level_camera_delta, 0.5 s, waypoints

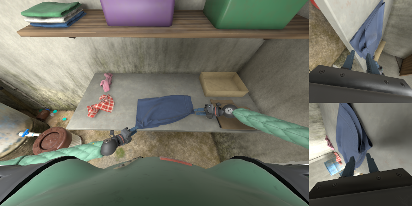R 325 689 395, -71 62 33, 56 78 -27, 34. L -132 702 259, 58 50 65, 34 -87 36, 34. Base. Head 0 55. Camera 1573, 0 82 57, 100 0 0

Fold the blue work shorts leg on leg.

R496510495505499510497 L519509491508492492497 B500500500 E501500
